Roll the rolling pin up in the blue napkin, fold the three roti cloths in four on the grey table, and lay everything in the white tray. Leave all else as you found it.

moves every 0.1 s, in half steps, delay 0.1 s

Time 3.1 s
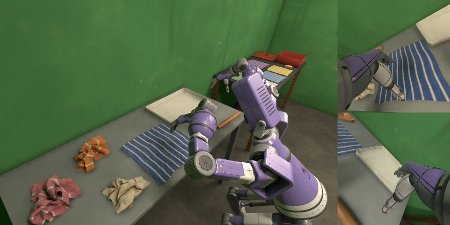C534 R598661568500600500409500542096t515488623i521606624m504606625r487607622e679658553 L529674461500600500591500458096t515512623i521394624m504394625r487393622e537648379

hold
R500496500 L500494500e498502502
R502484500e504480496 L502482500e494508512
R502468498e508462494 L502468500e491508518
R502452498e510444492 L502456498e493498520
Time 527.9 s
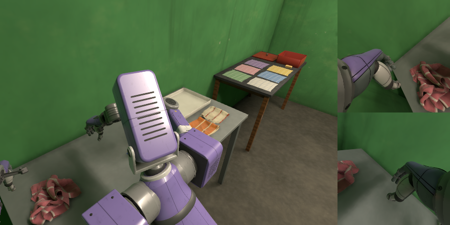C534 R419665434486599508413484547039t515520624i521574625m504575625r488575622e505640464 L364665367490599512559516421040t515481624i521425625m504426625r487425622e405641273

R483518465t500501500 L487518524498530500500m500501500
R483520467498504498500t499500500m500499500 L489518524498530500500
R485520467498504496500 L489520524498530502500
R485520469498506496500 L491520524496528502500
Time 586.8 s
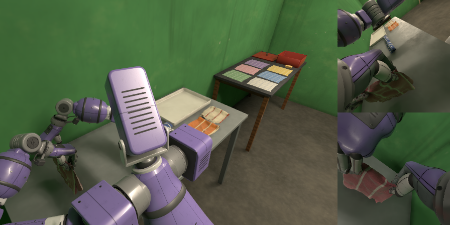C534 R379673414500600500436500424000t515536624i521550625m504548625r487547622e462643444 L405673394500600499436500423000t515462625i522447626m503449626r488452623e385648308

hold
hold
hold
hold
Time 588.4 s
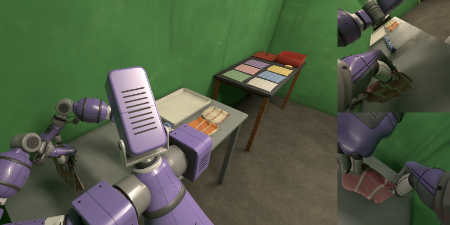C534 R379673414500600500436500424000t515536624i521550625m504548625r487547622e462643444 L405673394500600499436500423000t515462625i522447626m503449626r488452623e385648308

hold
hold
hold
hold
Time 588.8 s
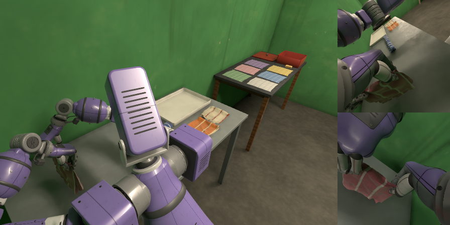C534 R379673414500600500436500424000t515536624i521550625m504548625r487547622e462643444 L405673394500600499436500423000t515462625i522447626m503449626r488452623e385648308

hold
hold
hold
hold
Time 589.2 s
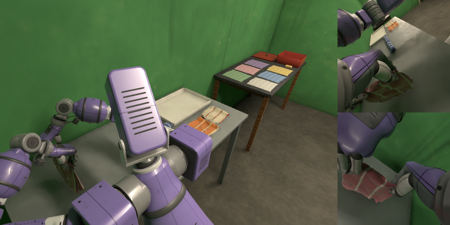C534 R379673414500600500436500424000t515536624i521550625m504548625r487547622e462643444 L405673394500600499436500423000t515462625i522447626m503449626r488452623e385648308

hold
hold
hold
R502502502498500500500 L504504502498500502500
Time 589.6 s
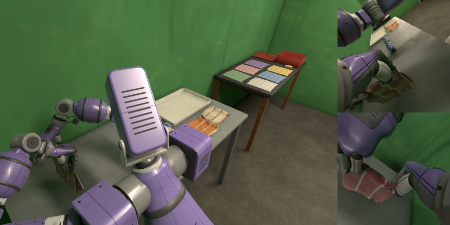C534 R379673414500600500436500424000t515536624i521550625m504548625r487547622e462643444 L405673394500600499436500423000t515462625i522447626m503449626r488452623e385648308

R506506506496500502500 L506508506
R512514512494500504500 L512514510496500504500
R515518517494500506500 L515518517494500506500
R517520519492500506500 L519520521492502508500
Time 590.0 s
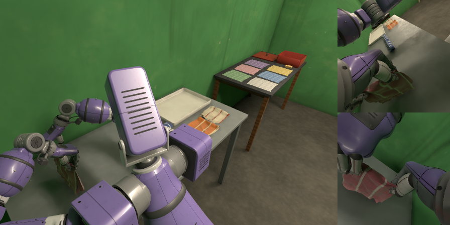C534 R380675415498600497436497424000t515536624i521550625m504548625r487547622e464645446 L407675395498600497436497423000t515462625i522447626m503449626r488452623e385648310

R521522523492500506500 L521522523494502508500
R523520527492500506500 L523520525494500508500
R523520527494500506500e535520531 L525518527494500506500e499494534
R523518527494500506500 L525518527494500506500
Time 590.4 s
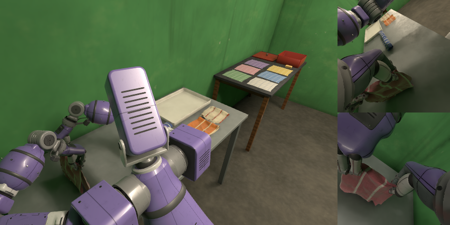C534 R384679420494599492436490424000t515536624i521550625m504548625r487547622e470651452 L411679400493599492436490424000t515462625i522447626m503449626r488452623e384649317

R525518527494500506500 L523518527494500506500
R525518527494500504500 L523518527496500504500
R523518527494500504500 L523518527496500504500
R523520527496500504500 L523520527496500504500
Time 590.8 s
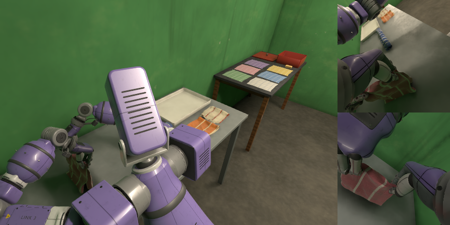C534 R389683425490599488436485425000t515536624i521550625m504548625r487547622e477655458 L415683405490599488436484425000t515462625i522447626m503449626r488452623e384648325

R523520527496500504500 L525520527494500504500
R523520527496500504500 L523520525496500504500
R521520525496500504500 L523520525496500504500
R521524525496500504500 L521522525496500504500
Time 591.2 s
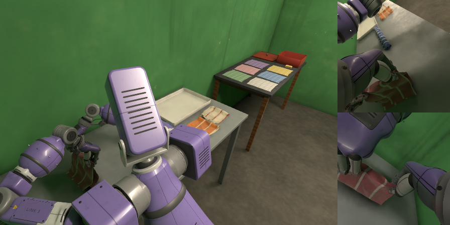C534 R394687430487598485437480425000t515536624i521550625m504548625r487547622e483660461 L420687411487598484436480425000t515462625i522447626m503449626r488452623e385649333

R521524525494500504500 L521524525496500504500
R521524523 L521524523498500504500
R521524523496500502500 L521524523498500504500
R519526523 L519526521496500504500
